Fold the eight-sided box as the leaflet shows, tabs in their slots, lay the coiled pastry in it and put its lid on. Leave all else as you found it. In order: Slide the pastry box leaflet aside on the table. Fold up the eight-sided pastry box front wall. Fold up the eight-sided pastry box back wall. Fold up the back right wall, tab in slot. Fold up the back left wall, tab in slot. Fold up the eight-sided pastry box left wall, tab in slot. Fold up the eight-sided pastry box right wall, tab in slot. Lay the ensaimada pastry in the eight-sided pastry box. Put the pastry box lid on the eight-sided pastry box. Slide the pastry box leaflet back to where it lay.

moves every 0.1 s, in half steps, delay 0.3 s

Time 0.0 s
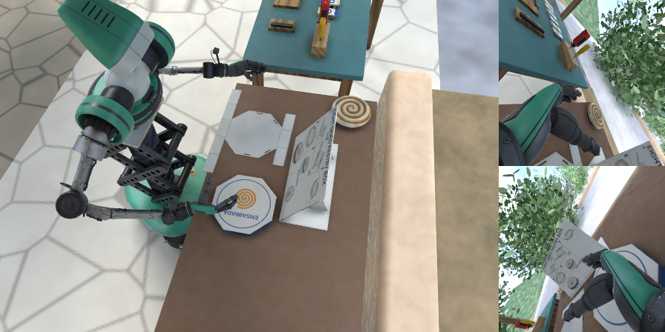C558 R460809419559489580580516443096t515488623i521606624m504606625r487607622l472604602e333785395 L495802562584503447448481417096t515512623i521394624m504394625r487393622l472396602e365818594

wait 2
Li501500500r500511501l500502501
Li502500500m501500500r500542494l502524507
Lm502500500r502564467l506554496
Lr503552448l507562468
Li501500500r502523454l504539454
Lr501504475l502512462
hold
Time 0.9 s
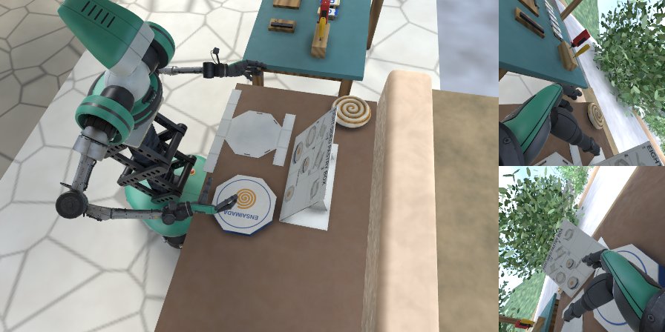C558 R460809419559489580580516443096t515488623i521606624m504606625r487607622l472604602e333785395 L495802562584503447448481417096t515512623i523395624m505394625r488449604l476436606e365818594

Lr500500498
Lr500500498l500500498 B501500497
B503498488
B507496477
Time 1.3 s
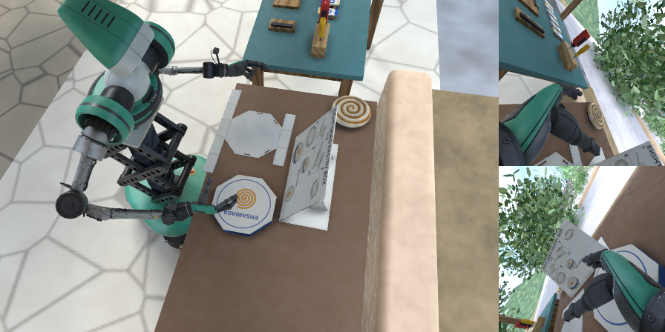C558 R460809419559489580580516443096t515488623i521606624m504606625r487607622l472604602e333785395 L495802562584503447448481417096t515512623i524395624m506394625r490460567l479461561e365818594

B510495466
B513494455
B516492446
B519490438
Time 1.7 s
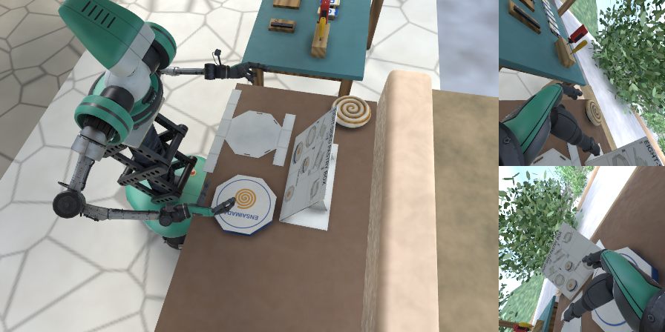C558 R457809413563489577578516439096t515488623i521606624m504606625r487607622l472604602e328785395 L499802554582503443444481419096t515512623i524395624m506394625r490460566l478461560e373818591

B520489431
B521488425
B522488422
B523488421
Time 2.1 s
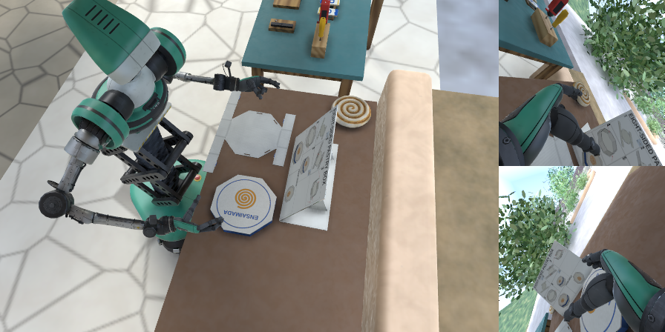C558 R445809393575489565566516427096t515488623i521606624m504606625r487607622l472604602e313785397 L510802524571503429431481430096t515512623i524395624m506394625r490460566l478461560e393818582

B523488422
B522488424
B521488428
B519489434
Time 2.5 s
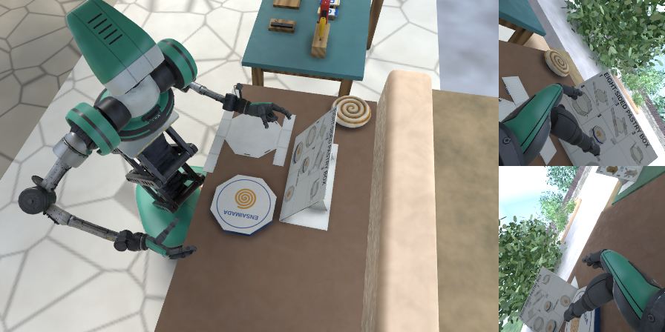C558 R422809369588489546547516413096t515488623i521606624m504606625r487607622l472604602e294785403 L515802481552503415417481448096t515512623i524395624m506394625r490460566l478461560e415818565

B517491442
B515493450
B512494460
B508496471
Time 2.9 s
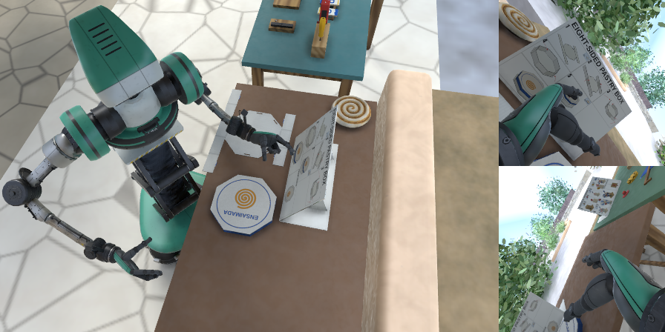C558 R397810352596489527528516405096t515488623i521606624m504606625r487607622l472604602e280785412 L512802442534504406408481466096t515512623i524395624m506394625r490460566l478461560e431818546

B505498483
hold
hold
R504498505499504498500 L514490502501506502500t500499500i500503501m500501500 B500500500
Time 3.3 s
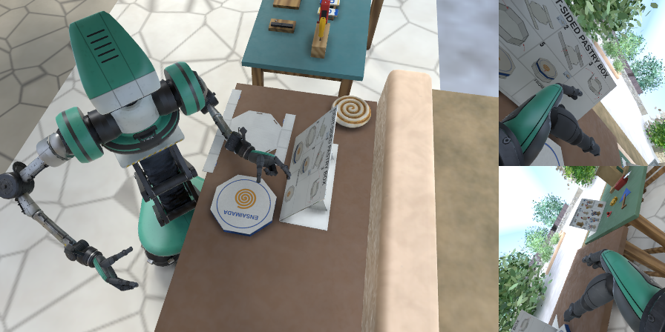C558 R383810345598489516518516403096t515488623i521606624m504606625r487607622l472604602e274785417 L507802423523504403405481476096t515512623i524395624m506394625r490460566l478461560e437818536

R508500507500508497500 L530478503504512505500t500494501i500510501m500507500
R513500510503514498500 L548456501507522510500t500489501i500515501m500512500
R517500512505520496500 L562436499510532513500t500486501i500512500m500512500e659390555
R513502510504520499500 L556418495514536512500t500487500i500510500m500512500e657356549
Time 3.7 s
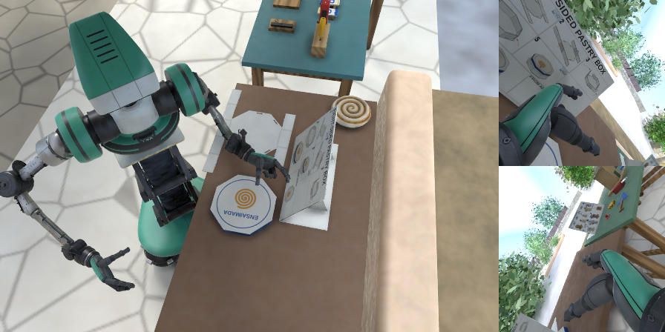C558 R382809346598488514515516402096t515488623i521606624m504606625r487607622l472604602e275787419 L509801422520504402404480480096t515512623i524396625m506394625r490460566l478461560e444816539

R509504506505518504500 L544412489517536510500t500488500i500511500m500512500e630340533
R506508501506514505500 L532412483519536506500t500487500i500511500m500512500e595354513
R503510498508510507500 L527412482518536504500t500494500i500504500m500511500e567392489
R502512496508506507500 L530414487520536503500t500496500i500504500m500505500e551438474
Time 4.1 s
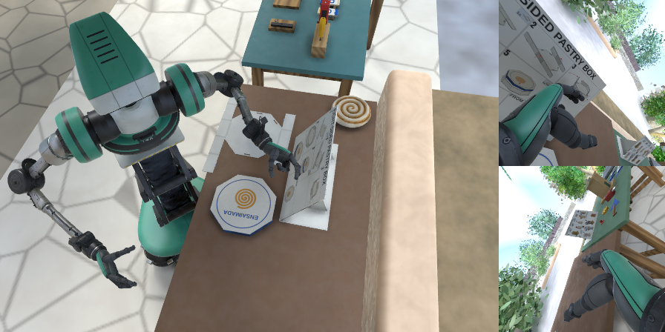C558 R385810347599487500503519402096t515488623i521606624m504606625r487607622l472604602e278799430 L520787422497513401404473500070t515496624i524412626m506410625r490460566l478461560e475788549

R501512494509502508500 L546418498523538498500t500497500m500503500e550458457
R499510496507496510500 L564424512526540495500i500503500
R496504495502488506500 L577448529525534494500t501487499i500507499m500507499r500499498l501500498
R495500496500484503500 L582478543523526490500t500499500i500501500m500501500r500499500l501500500
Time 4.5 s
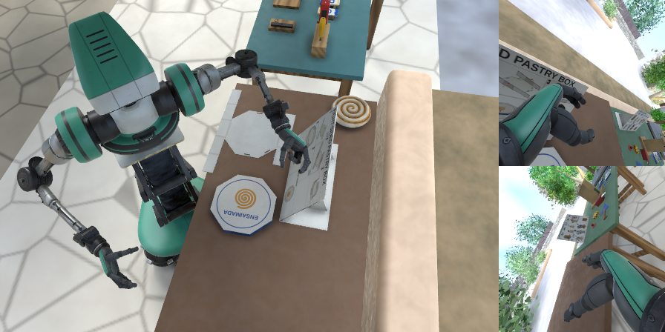C558 R386812347599492493495525403096t515488623i521606624m504606625r487607622l472604602e279801432 L526769419471527408407469521051t515487624i524421626m506421625r490460566l478461560e488771544

R492496496497486500500 L584508555521518492500i500499500r500500501
R492492499495486496500 L581526561520512493500l500500501
R490490500492488493500 L577540565518508494500i500498500
R489488498492488493500 L568546567516506495500
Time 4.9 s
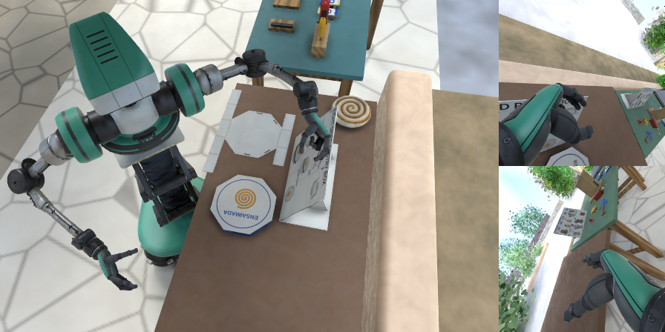C558 R385813346600496501502526403096t515488623i521606624m504606625r487607622l472604602e275791423 L542761427453545424412469536040t515480624i524425625m506425625r490459565l479461559e495763536

R487490500492490493500 L559550568518504497500
R490488500492492493500 L549550566518502497500
R493492500495494494500 L534540549513502498500
R496494501496496495500 L521526532
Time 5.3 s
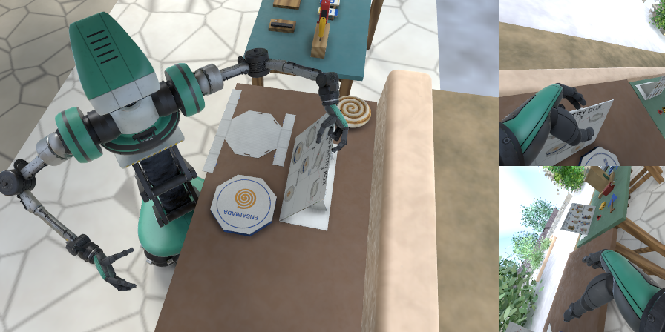C558 R383811346599492511512520403096t515488623i521606624m504606625r487607622l472604602e274785418 L558770442450556433413467537046t515484624i524422625m506423625r490460566l479461560e496760534

L511512514504500499500
hold
hold
hold
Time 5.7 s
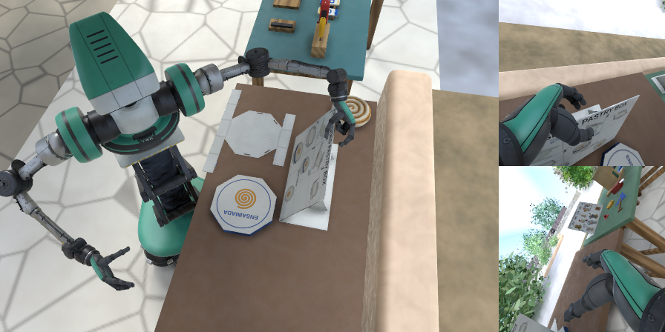C558 R382809346598489515516516403096t515488623i521606624m504606625r487607622l472604602e274784417 L565778451450561439413465536047t515484624i524422625m506423625r490460566l479461560e497760533

hold
Re501504504
Re502518513
Re506528521
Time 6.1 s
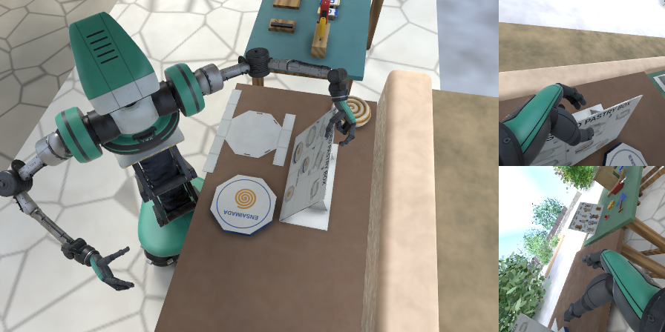C558 R381809346598489515516516403096t515488623i521606624m504606625r487607622l472604602e274784417 L565778452450562439413465535047t515484624i524422625m506423625r490460566l479461560e497760533

Re507530522
Re508528521
Re508530521
Re510528520
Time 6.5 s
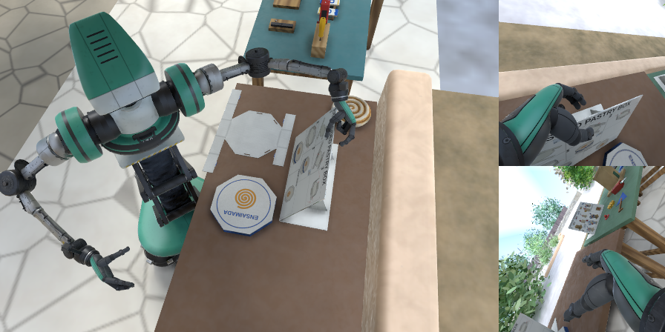C558 R382809346598489515516516403096t515488623i521606624m504606625r487607622l472604602e275789421 L565778451450562439413465535047t515484624i524422625m506423625r490460566l479461560e497760533

Re512528519
Re513528520
Re513526518
hold
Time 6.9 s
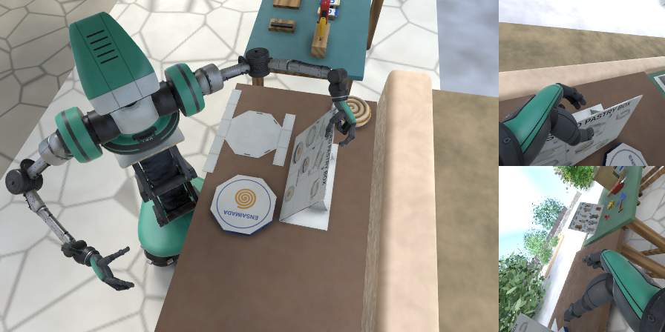C558 R382809346598488515516516403096t515488623i521606624m504606625r487607622l472604602e277795425 L565778451450562439413465535047t515484624i524422625m506423625r490460566l479461560e497760533

hold
hold
L496506498t500494500i500505500m500505500
L494512495
